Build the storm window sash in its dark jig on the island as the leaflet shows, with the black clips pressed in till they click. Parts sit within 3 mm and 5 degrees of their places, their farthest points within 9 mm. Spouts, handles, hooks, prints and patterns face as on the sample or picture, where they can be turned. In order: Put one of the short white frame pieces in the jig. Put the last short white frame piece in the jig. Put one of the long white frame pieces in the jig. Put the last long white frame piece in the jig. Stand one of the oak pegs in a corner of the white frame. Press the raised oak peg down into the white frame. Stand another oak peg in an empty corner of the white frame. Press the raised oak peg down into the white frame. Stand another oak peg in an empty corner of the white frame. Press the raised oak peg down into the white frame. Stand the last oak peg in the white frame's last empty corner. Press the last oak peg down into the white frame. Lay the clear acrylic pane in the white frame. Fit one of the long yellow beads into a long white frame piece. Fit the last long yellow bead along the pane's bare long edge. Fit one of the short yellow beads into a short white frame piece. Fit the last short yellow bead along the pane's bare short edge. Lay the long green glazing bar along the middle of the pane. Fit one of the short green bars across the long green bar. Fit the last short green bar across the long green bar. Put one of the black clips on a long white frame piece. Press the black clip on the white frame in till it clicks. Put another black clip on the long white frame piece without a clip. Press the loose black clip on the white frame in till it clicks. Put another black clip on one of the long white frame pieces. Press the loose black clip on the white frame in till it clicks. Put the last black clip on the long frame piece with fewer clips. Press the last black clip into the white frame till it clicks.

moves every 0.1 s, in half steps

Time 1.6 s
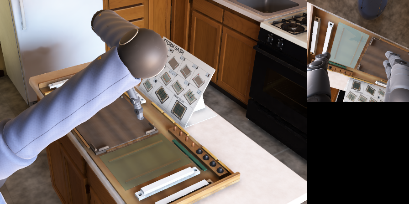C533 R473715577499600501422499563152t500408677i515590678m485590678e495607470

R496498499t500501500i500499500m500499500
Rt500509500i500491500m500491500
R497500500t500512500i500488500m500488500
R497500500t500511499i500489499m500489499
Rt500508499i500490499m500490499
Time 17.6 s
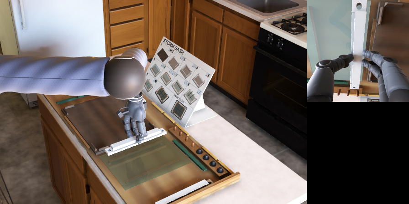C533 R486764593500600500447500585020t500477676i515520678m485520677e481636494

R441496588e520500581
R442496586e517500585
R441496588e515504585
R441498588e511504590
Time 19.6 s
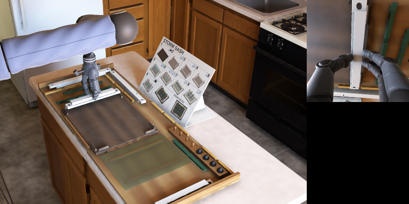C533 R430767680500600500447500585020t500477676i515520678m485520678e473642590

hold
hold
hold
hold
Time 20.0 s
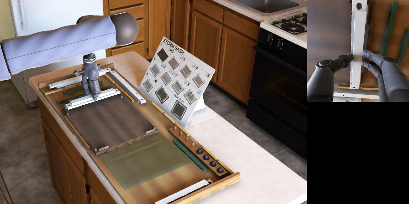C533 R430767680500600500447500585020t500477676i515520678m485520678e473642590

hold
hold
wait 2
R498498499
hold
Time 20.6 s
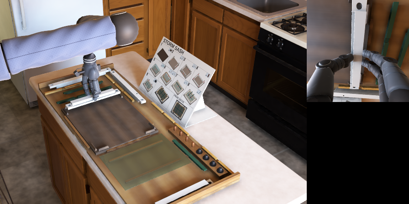C533 R430767680500600500447500585020t500477676i515520678m485520678e474642589

hold
R496498499
hold
hold
R494502501500500503500
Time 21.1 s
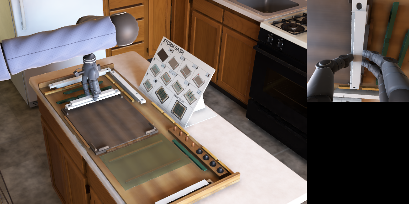C533 R430767680500600500447500585020t500477676i515520678m485520678e474642589

R492508501
R492512501e499508504
R493514502
R495510504
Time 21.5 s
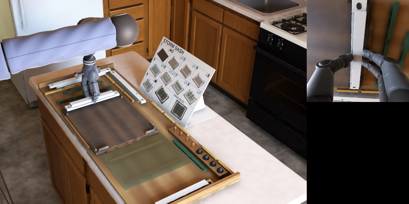C533 R429770680499600500447499585020t500477676i515520678m485520678e474644590

R496508502
hold
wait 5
R497498500t500508497i500494498m500494498
Rt500500499i500499500m500499500
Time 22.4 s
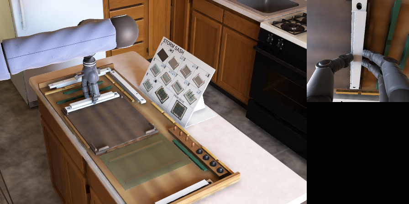C533 R429772680499600501447499585021t500477676i515521678m485521678e474645590

Rt500498500i500501500m500501500
Rt500498500i500503500m500503500
Rt500497500i500504500m500504500
Rt500497500i500504500m500504500
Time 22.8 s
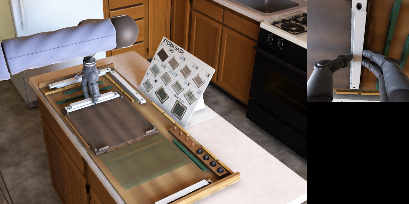C533 R429772680499600501447499585027t500474676i515523678m485523678e474645590

Ri500504500m500504500
Ri500503500m500503500
Rt500499501i500503500m500503500
Rt500498501
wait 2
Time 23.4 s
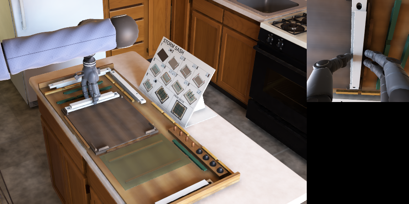C533 R429772680499600501447499585035t500471677i515528678m485528678e474645590

R497486500
R498472499500498500500
R506454492500494500500
R516444482499486502500
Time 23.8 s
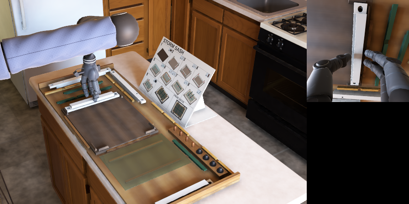C533 R429768680499600501446499584036t500470677i515529678m485528678e474641588

R530456465499476502500e514464458
R544478453500468500500e519470444
R550492445500464500500e519480440
R552496446500462500500
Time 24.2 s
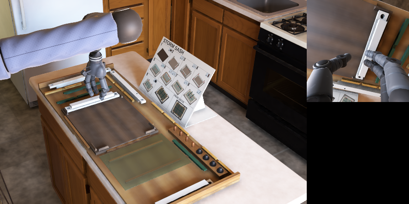C533 R439760670498600501427498569036t500470677i515529678m485528678e478634576

R549498447500462500500
R548498448498464499500
R548496448498464499500e512484447
R549496447500464500500e511484441
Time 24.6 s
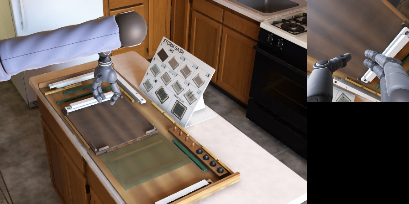C533 R451760658499600500411499545036t500470677i515529678m485528678e481631563

R549496447500464500500e510488443
R549498447498464499500e509488444
R551498448498464499500
R549498447498464499500
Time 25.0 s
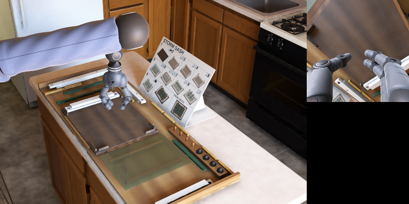C533 R463760645499600500402499518036t500470677i515529678m485528678e483628550

R548496448500462500500
R549498447500462500500e503488445
R549498447500464500500
R549496447498464499500
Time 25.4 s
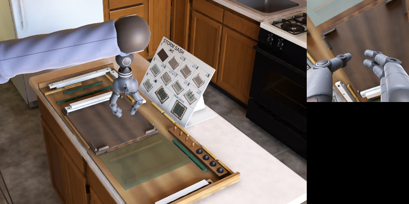C533 R475760634499600500401499489036t500470677i515529678m485528678e484625537

R551496448498464499500
R551498448500464500500
R549498447500464500500e497492456
R549496447498464499500e499506450
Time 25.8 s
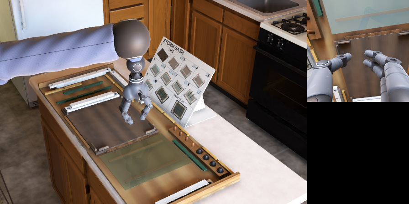C533 R485760623499600500406499465036t500470677i515529678m485528678e484623526

R548494448500462500500e501524444
R547498445500462500500e499516447
R551498448501464498500e496502455
R549498449500464497500e498520452
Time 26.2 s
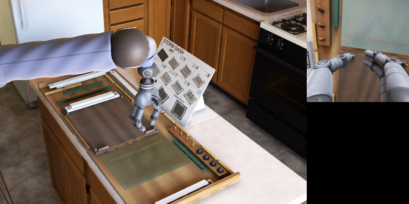C533 R497760611499600500420499439036t500470677i515529678m485528678e483625514

R548496448498464499500e499532450
R549498447500464500500e496518455
R549496447500462500500
R548496448500462500500
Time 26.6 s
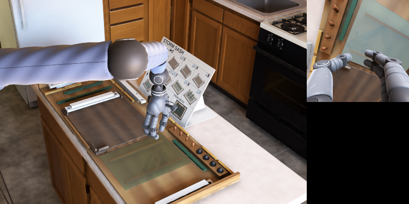C533 R509760599499600500441499420036t500470677i515529678m485528678e482628504

R548496448498464499500
R548496448498464499500e496522465
R548496448500464500500e496526462
R550498445500464500500e494510471
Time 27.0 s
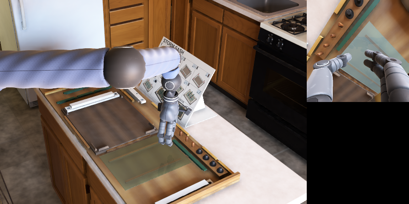C533 R522760586499600500469499405036t500470677i515529678m485528678e481630495

R551496448501464498500
R548496448500462497500e497514480
R548496448498462499500e498526479
R549498447500464500500e497518483
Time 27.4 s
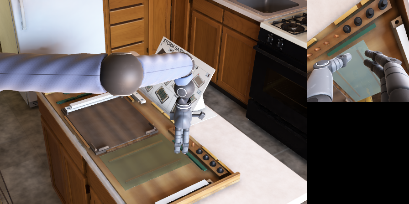C533 R533760575500600500494500400036t500470677i515529678m485528678e480632489

R549498447500464500500
R549494447500464500500
R549494449501464498500e500518490
R548496448500462497500e499524487
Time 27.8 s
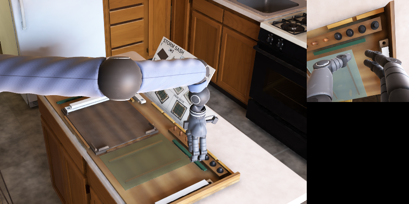C533 R546760562499600500526501403036t500470677i515529678m485528678e478633485

R547502445498462499500
R547508450498464499500
R537528460500472500500
R524546473500480500500
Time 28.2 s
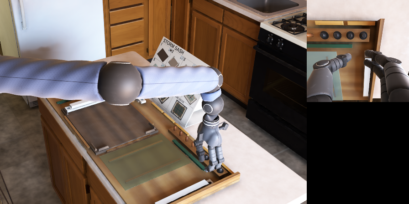C533 R557764551499600500550500414036t500470677i515529678m485528678e479636485

R511542485
R501526496500498497500
R497510500
hold
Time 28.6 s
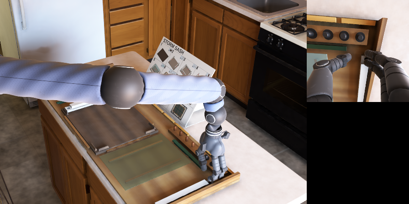C533 R559771549500600500554500416036t500470677i515529678m485528678e480639487

hold
hold
R497496500
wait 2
R496494502
hold
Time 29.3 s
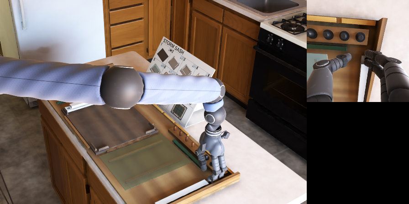C533 R558771549500600500554500416036t500470677i515529678m485528678e480639486

hold
hold
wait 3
R496502499
R497510498
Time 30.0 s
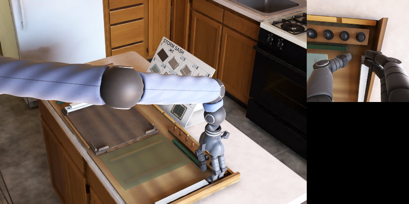C533 R558772549500600500554500416036t500470677i515529678m485528678e480640487

R500512497503500500500
R498512499
R494506501
R492500504m500502501
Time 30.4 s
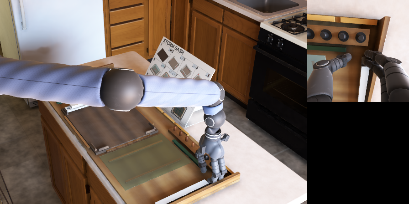C533 R558774549500600501554501416035t500470677i515528678m485528678e480641486

R491500509i500501501
R489498512
R485498517
R483498520
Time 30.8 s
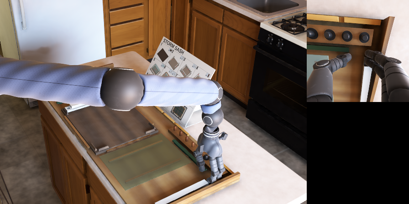C533 R557774551500600501554500416039t500470677i515529679m485534679e480641487

R482500524m500494499
R482500524m500493499
R483500520m500492499
R487500515m500492499
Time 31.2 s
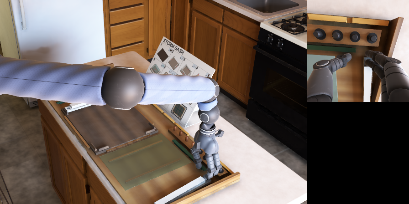C533 R554774555500600500554500416038t500470677i515529679m485533679e480641488

R490500510m500491499
hold
Rm500491499
Rm500491498
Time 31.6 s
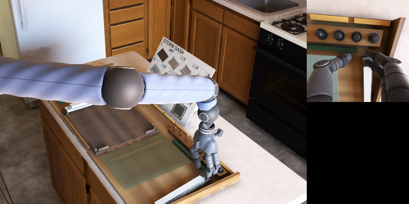C533 R554774556500600500554500416037t500470677i515529679m485530678e480641488

R493498502
R493488502
R493476500
R484460491501498498500m500501501e493482485
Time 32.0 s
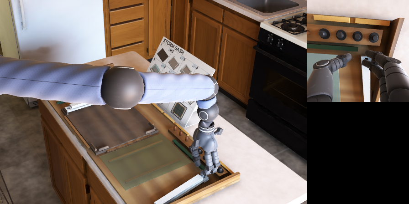C533 R553771556500600501554501416033t500470677i515529679m485523677e480640487

R471450479m500505501
R448464459500496500500m500505501
R428486440499494502500
R421498432500494503500
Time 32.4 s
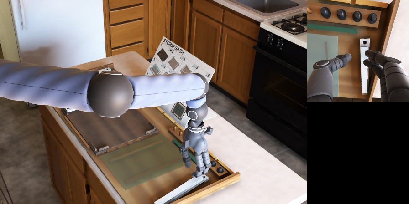C533 R541765546501600501557500418036t500470677i515529679m485528678e474637472

R424502434500494503500m500501500
R438508440499492502500e466512435
R453510449500492500500e471512449
R470508463499492502500e480514466
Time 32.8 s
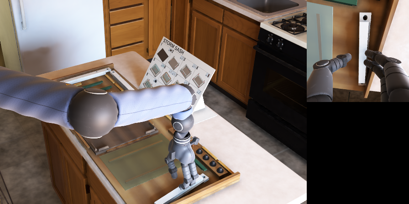C533 R530767534501600501561500421036t500470677i515529679m485529678e465639456

R482506477e490518480
R491502491
hold
R497496500
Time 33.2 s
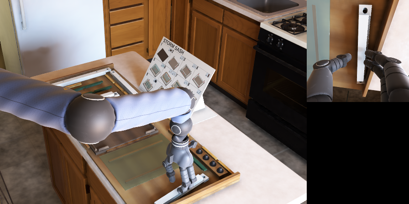C533 R528769531500600501563500422036t500470677i515529679m485529678e463641453

hold
hold
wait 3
R498500493500496500500
R498506489500492500500
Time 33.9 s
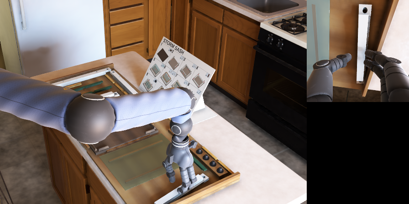C533 R528769530500600501564500423036t500470677i515529679m485529678e463641452

R499510492
R498512496
R497506500
R494500505
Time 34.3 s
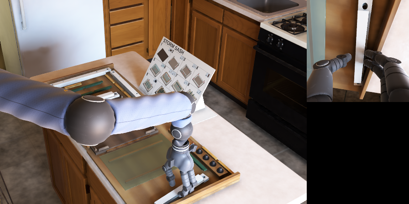C533 R528772529500600501566500425036t500470677i515529679m485529678e463642452

R490496510
R487496511
R486496512i500500499
R487496511i500499499
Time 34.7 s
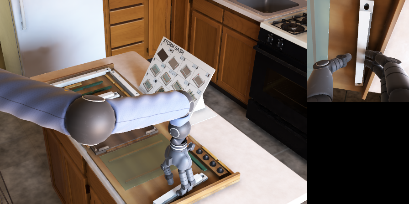C533 R526772531500600501565500424036t500470677i515530679m485529678e464642453

R496496502
R503498492
R504506491
R501512496
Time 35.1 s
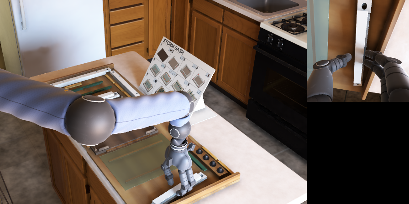C533 R527773530500600501566501424036t500470677i515529678m485529678e464643453

hold
hold
R496496502t500504500i500496500m500496500
Rt500505500
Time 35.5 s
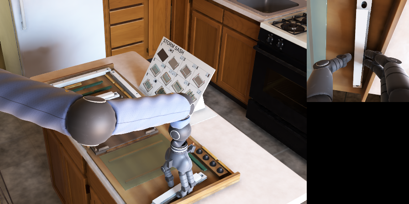C533 R527774530500600501566500424035t500471677i515528678m485528678e464643453

Rt500505500i500496500m500496500
Rt500505500i500496500m500496500
Rt500505500i500496500m500495500
R497496500t500505500i500496500
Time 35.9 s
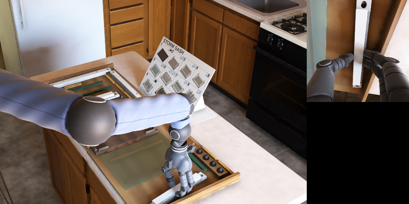C533 R527774530500600501566500424024t500477677i515524678m485523678e464643453

Rt500503499i500498500m500498500
Rt500509496i500494498m500494498
Rt500515494i500488496m500488496
Rt500517493i500486495m500486495
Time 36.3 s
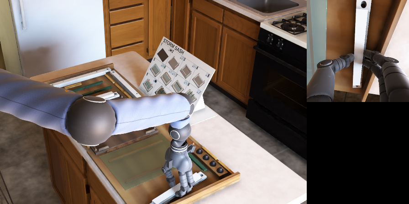C533 R527774530500600501566500424022t500479676i515523678m485523678e464643453

Ri500485495m500485495
hold
hold
R497486500
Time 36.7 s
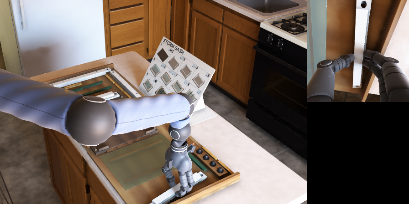C533 R527774530500600500566500424021t500480676i515523678m485523678e464643453

R496472502
R492454507502506501500
R488444513500514500500e497484498
R482458521500524500500e502484507
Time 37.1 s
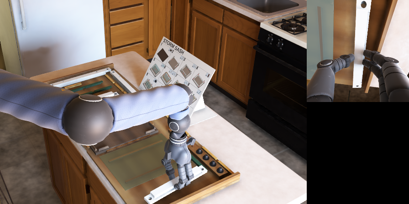C533 R525764532500600501560501420021t500480676i515523678m485523678e462641451

R480478530500532500500e508494513
R478492531500536500500
R478496531500538500500
R478496531500536500500
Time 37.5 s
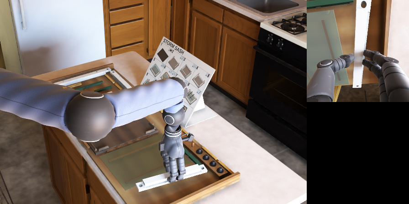C533 R521763539500600501535501406021t500480676i515523678m485523678e463640453

R478496531500534500500
R478496531500536500500
R476496532500536500500
R476496532500536500500
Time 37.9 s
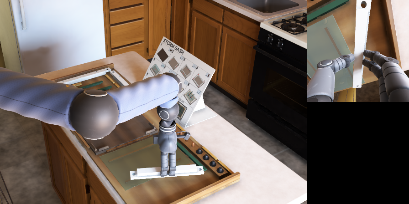C533 R516763546500600501508501400021t500480676i515523678m485523678e465640456

R478496531500536500500
R476496529500536500500e512498521
R478496531500536500500
R478496531500536500500
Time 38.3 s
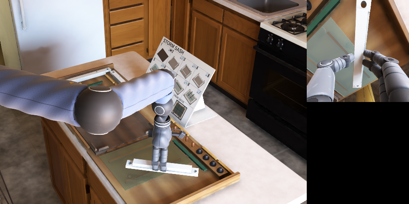C533 R512763552500600501479501402021t500480676i515523678m485523678e468640460

R476496529500534500500t500514495i500484494m500484494
R478496531500534500500
R478496531500536500500
R478496531500536500500
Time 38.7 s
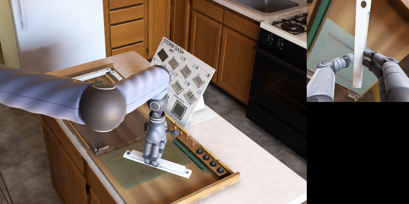C533 R507763559500600500453500412021t500480676i515523678m485523678e470641464

R478496531500536500500e510500517
R478496531500536500500e510498517
R478496531500536500500e510500520
R478498531500536500500
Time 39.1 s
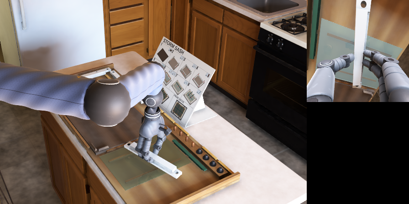C533 R503763566500600500430500428021t500480676i515523678m485523678e472640468

R478496531500536500500
R476496529500534500500
R475496531500534500500
R478496531500536500500
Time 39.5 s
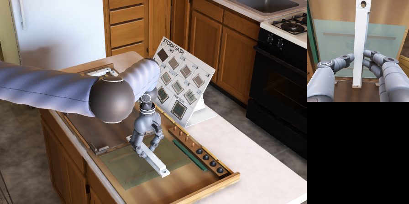C533 R499763572500600500415500447021t500480676i515523678m485523678e475641473

R478496531500536500500
R478496531500536500500e509498521
R478496531500536500500
R478496531500536500500
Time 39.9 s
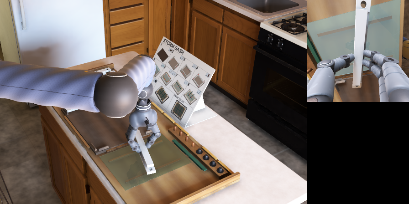C533 R494763579500600500403500476021t500480676i515523678m485523678e477641479

R478496531500536500500
R476498529500536500500
R476496529500536500500
R478496531500534500500
